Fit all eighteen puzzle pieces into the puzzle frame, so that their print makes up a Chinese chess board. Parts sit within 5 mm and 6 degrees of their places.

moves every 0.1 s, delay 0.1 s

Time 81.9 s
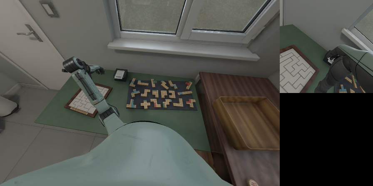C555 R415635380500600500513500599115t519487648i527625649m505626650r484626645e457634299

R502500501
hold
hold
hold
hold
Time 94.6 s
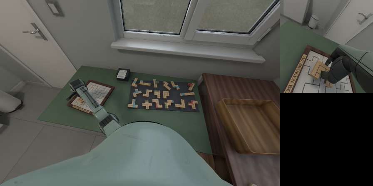C555 R365676362501600500415501552010t519536648i521577650m508554576r486552568e454637292

R456502499501485502500t503521493
R466503499501488501500
R477503499500492501500
R487503500500496501500
R495502501
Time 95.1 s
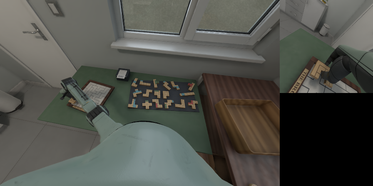C555 R350678361500600500406500535010t520536648i521577650m508554576r486552568e444625297

R499501501500500501500
hold
R500499500500500501500
hold
hold
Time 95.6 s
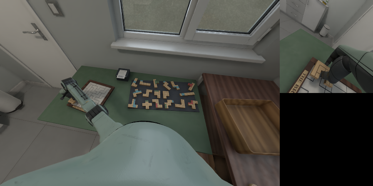C555 R349678361499600500406499535010t520536648i521577650m508554576r486552568e443624298

hold
R501500500
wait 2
R501500499
R501505499500501500500
R501510500
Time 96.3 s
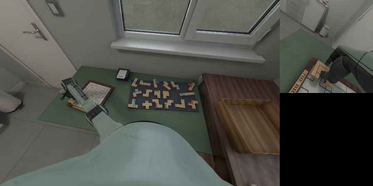C555 R349678361499600500406499535010t520536648i521577650m508554576r486552568e444624297

R501510500
R500507500
R500505500
R500504500
R500503500
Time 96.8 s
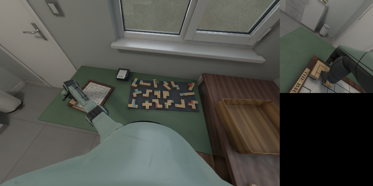C555 R349683361499600500406499535010t520536648i521577650m508554576r486552568e444624297

R500503500
hold
hold
hold
Rt502511497i502489497
Rt501500500i500499500
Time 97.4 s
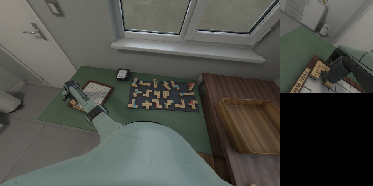C555 R349684361499600500406499535010t520536648i521577650m508554576r486552568e444624297

Rt500499500i500501500
hold
Rt499500500i500501500
Rt500499500
Rt500497500i500503500
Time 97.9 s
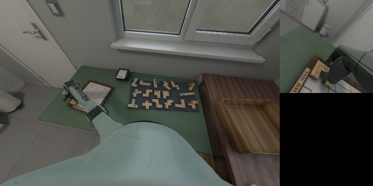C555 R349684361499600500406499535014t520534648i520579650m508554576r486552568e444624297

hold
Rm500499503r500499502
Rt500499500m500499507r500498506
Rt500499500m500500508r501497508
Rm500500507r501498508
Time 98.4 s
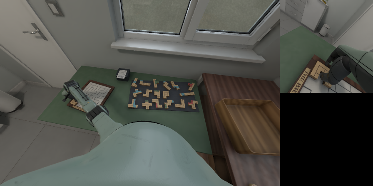C555 R349684361499600500406499535017t520531648i520582650m508553580r486550572e444624297

Rm500500503r500499506
Ri499500500m500500503
Rt500499500m500500503
R500498500r500500501
R500494500m500500503e500494500
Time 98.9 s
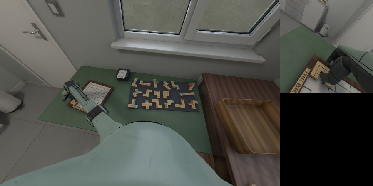C555 R349684361499600500406499535019t519530648i520583650m508552587r486548579e444624297

R500488500e500487500
R500482500e500482500
R501477500e500481500
R500475500e500481500
R500478500e500482500
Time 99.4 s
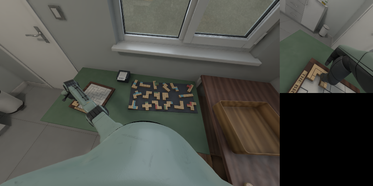C555 R349682361499600501406499535019t519530648i520583650m508552589r486548580e444625297

R500482499e500482500
R500482500e500481500
R500482500e500481500
R500482500e500481500
R500481500e500481500
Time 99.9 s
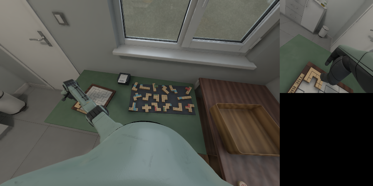C555 R349682361499600500406499535019t519530648i520583650m508552589r486548580e444625297

R500482500e500481500
R500481500e500481500
R501481500e501481500
R501480500e500481500
R500481500e500481500
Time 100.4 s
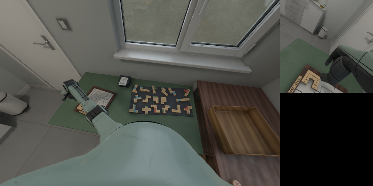C555 R349682361499600500406499535019t519530648i520583650m508552589r486548580e444625297

R500482500e500481500
R500483499e500481500
R500485500e500480500
R500490500e500485500
Re500493500
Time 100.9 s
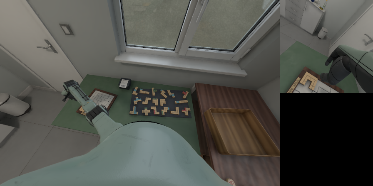C555 R349683361499600500406499535019t519530648i520583650m508552589r486548580e444625297

hold
hold
hold
hold
R502500500500502500500
R506501499500504500500
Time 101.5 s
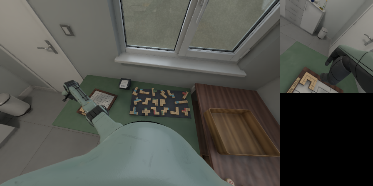C555 R349684361499600500406499535019t519530648i520583650m508552589r486548580e444624297

R514503498500508500500
R522504499500513500500
R530505498500518500500
R536505497500521500500
R541507497500525500500
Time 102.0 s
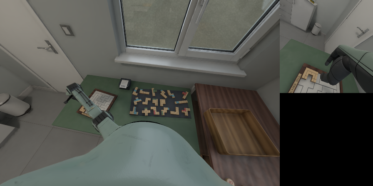C555 R358686360499600501415499553019t519530648i520583650m508552589r486548580e451635291

R546509497500528499500
R550512497500530499500
R550513497500530499500
R550513497499530499500
R550514497499530498500
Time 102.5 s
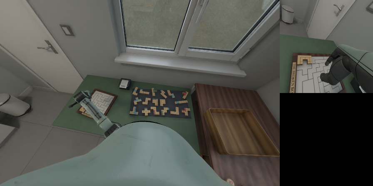C555 R386692359498600501459499591019t519530648i520583650m508552589r486548580e468652275

R550515497500531498500
R550516496500531499500
R550516496500530499500
R550516497500530498500
R550517498499531498500
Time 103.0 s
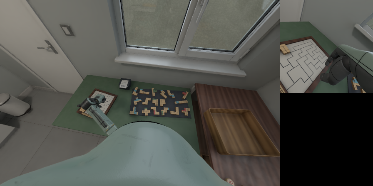C555 R411699357498600501510499600019t519530648i520583650m508552589r486548580e476657269

R550517497499531499500
R551517497499530499500
R551516497499530499500
R550515497500530499500
R550515497500531499500
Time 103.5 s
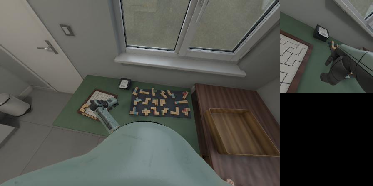C555 R441709355499600500567500574019t519530648i520583650m508552589r486548580e484659266

R551515497499531499500
R550514497499530499500
R550512497499530499500
R550511497499530499500
R546510498499528499500
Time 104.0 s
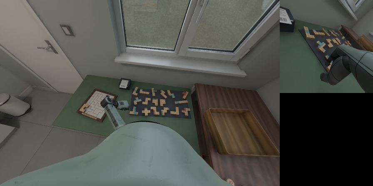C555 R466715353499600501595501531019t519530648i520583650m508552589r486548580e487660268

R541509498499525499500
R531507498499519499500
R521506498500513499500
R511504499500507499500
R504502500
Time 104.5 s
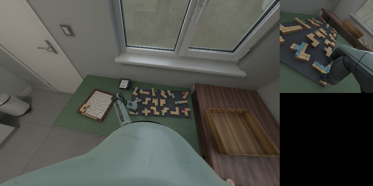C555 R486720352500600500600500490019t519530648i520583650m508552589r486548580e491659272

hold
R500501500500500500500
hold
hold
hold
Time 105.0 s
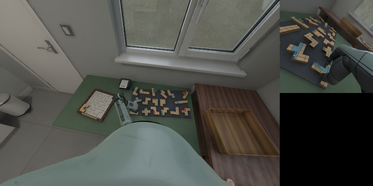C555 R487721352500600500599500488019t519530648i520583650m508552589r486548580e491659273

R500503500
R500507501
R500510501
R500511500
R500509500
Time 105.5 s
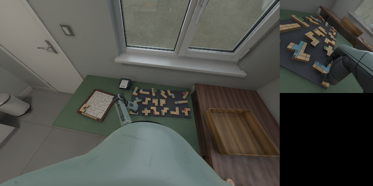C555 R487724352500600500599500488019t519530648i520583650m508552589r486548580e491659273

R500506500
hold
hold
hold
R500500500t500502500i500497500
Rt500504500i501495500
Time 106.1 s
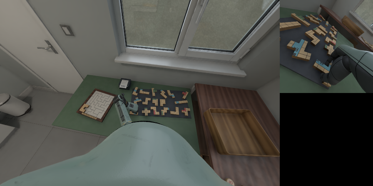C555 R487726352500600500599500488019t519530648i520583650m508552589r486548580e491659273

hold
Rt500503500i501495500
Rt500503500i500495500
Rt500502500i500497499
Rt501510498i501490497m500500498r500500497
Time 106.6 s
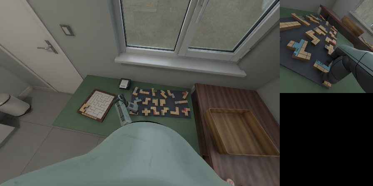C555 R487726352500600500599500488013t519533649i521577651m508553589r486548580e491659273

Rt502518495i503483494m500500496r500500496
Rt502521494i503481494
Rt502521494i503480494m500500496r500500496
Rm500500496
Rm500500496r500500497
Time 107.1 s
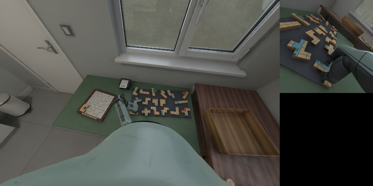C555 R487726352500600500599500488011t520535648i521576650m508553584r486548574e491659273

Rm500500496r500501497
R500497500
R500492500m500500496r500501497
R500485500
R499479500m500501497r500501497
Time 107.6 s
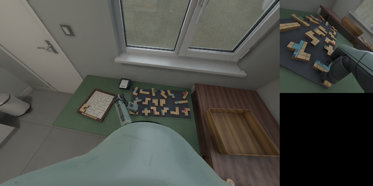C555 R487724352500600500599500488011t520535648i521575650m509553578r486549570e491659273

R495479501500498500500
R488483502500494500500
R476490504500489500500r500502499
R463496505499483500500
R452499507499478500500
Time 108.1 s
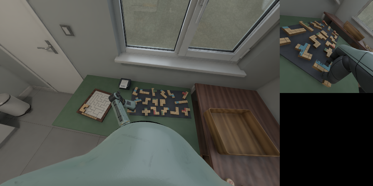C555 R479715353500600500600500501011t520535648i521576650m509554576r486551567e489659272

R444500509500474500500
R441500509501472500500
R440500508501471501500
R440500509500471501500
R439501509500471501500
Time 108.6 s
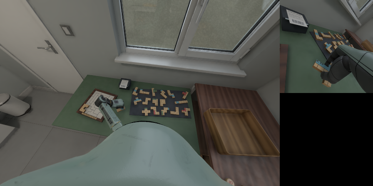C555 R445715358501600500584499554011t520535648i521575650m509554576r486552567e477656274

R439501509500472501500
R440502509500472501500
R444503509501473501500
R450504508501476501500
R461504506500481501500
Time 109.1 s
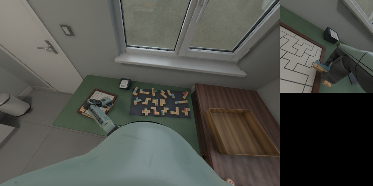C555 R416717363502600500550499587011t520535648i521575650m509554576r486552567e468652276

R474504504500487502500
R486504503500493502500
hold
hold
R501501500
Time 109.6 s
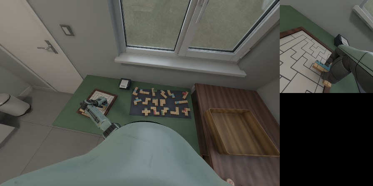C555 R405718364501600500535500594011t520535648i521575650m509554576r486552567e463648279

hold
R500500500
hold
R500502500
R500507501
R499510502
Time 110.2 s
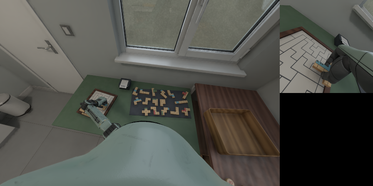C555 R405719364500600500535500594011t520535648i521575650m509554576r486552567e463649279

R500509501
R500506500
R500505500
R500505500
R501504499
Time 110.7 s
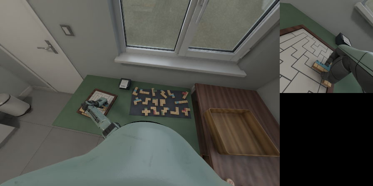C555 R405723365500600500535500594011t520535648i521575650m509554576r486552567e462648280

R501502500
R500501500
hold
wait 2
Rt501511497i502490497
Rt499500500i500499500
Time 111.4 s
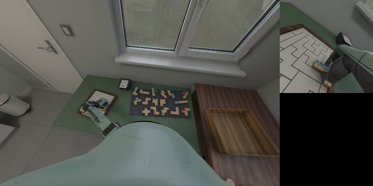C555 R405725365500600500535500594011t520535648i521575650m509554576r486552567e462647280

Rt500499500i500501500
hold
Rt501500500i500501500
Rt501499500
Rt500496500i499504500
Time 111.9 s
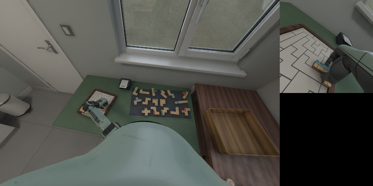C555 R405725365500600500535500594015t519532649i521578650m509554576r486552567e462647280

Ri499504499
Rm500499502r500499502
Rt500500499i500502500m500499506r500498506
Rt500501500m500500507
Rm499500507r500499506
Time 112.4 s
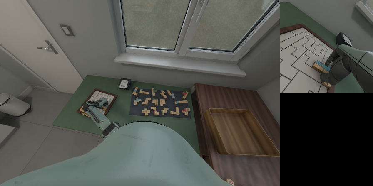C555 R405725365500600500535500594020t519529648i520582650m509553579r486551569e462647280

Rm499500503r500499506
Rm500500503r500499506
R500498500m500500503r500499504
R500493500
R501487500m500500503
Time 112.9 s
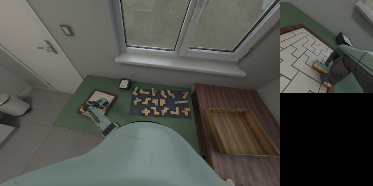C555 R405724365500600500535500594019t519530649i520583650m508553586r486549579e462648280

R501482500
R504482500500502500500m500500502
R509486501500503500500
R518491502499506500500
R530496504499510500500
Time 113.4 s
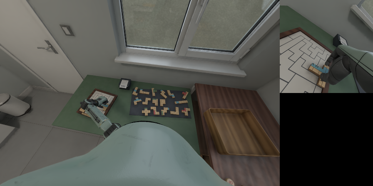C555 R407716365500600500537500593019t519530649i520583650m508552589r486549579e464649278

R541500505500514500500
R550500506500516499500
R553500506500517499500
R554500506500518500500
R555501506500518500500
